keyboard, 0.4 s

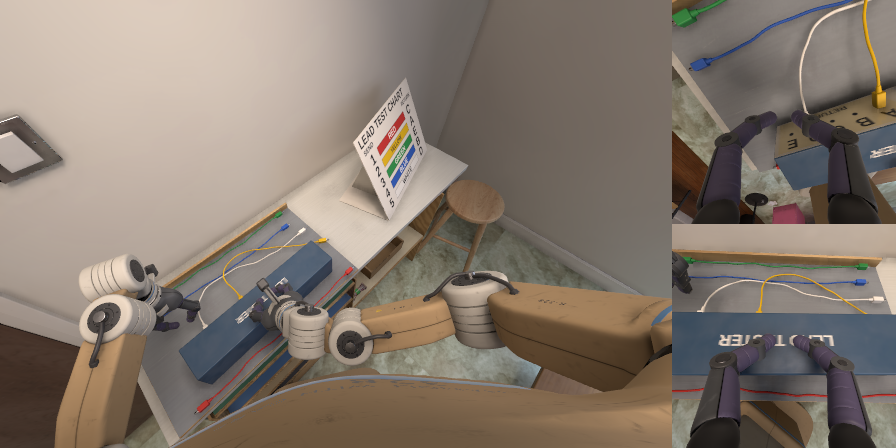R -166 629 242, -51 69 52, 71 1 70, 20, tips 0 -18 146, 0 19 147. L -358 644 190, 0 100 1, 89 -1 45, 16, tips 0 17 145, 0 -16 146. Base. Camera 737, 0 81 59, 100 0 0

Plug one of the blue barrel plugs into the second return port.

R> z10 L> a60 r1 s3 e32 z3
